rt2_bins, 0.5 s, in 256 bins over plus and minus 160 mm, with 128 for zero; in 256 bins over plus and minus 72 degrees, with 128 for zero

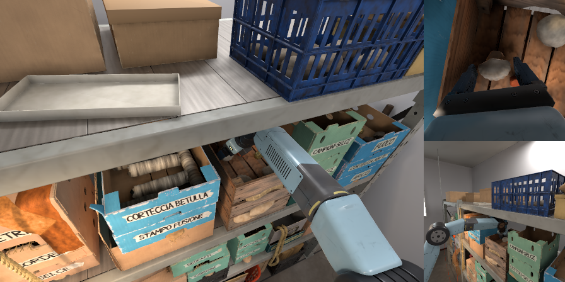R 729 483 1270, 27 47 -84, 91 -41 6, 81. Camera 143 339 1836, 71 25 -66, 37 -93 4

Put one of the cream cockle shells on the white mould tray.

0 129 131 122 129 133 122 83
